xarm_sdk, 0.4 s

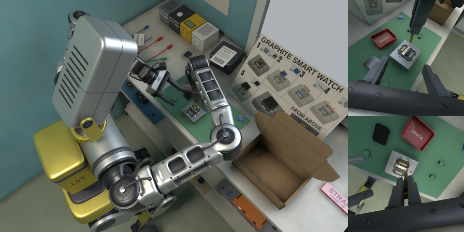R 437 20 126, 0 0 -100, 73 -68 0, 8. L 385 96 104, 47 -63 -62, -80 -59 0, 70. Base. Camera 90 -458 1017, 22 45 -86, 85 -52 -5
right.set_servo_cartesian([436.6, 19.8, 125.6, 179.9, 0.0, 47.3])
right.set_gripper_position(65)
left.set_servo_cartesian([385.2, 95.7, 104.0, -179.6, -51.9, -53.9])
left.set_gripper_position(538)
base.move(0.0, 0.0, 0.0)

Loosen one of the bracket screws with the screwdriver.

right.set_servo_cartesian([438.1, 18.8, 128.6, 180.0, 0.1, 21.5])
right.set_gripper_position(0)
left.set_servo_cartesian([385.5, 95.5, 103.7, -179.6, -51.9, -53.9])
base.move(-0.2, 0.0, 0.0)
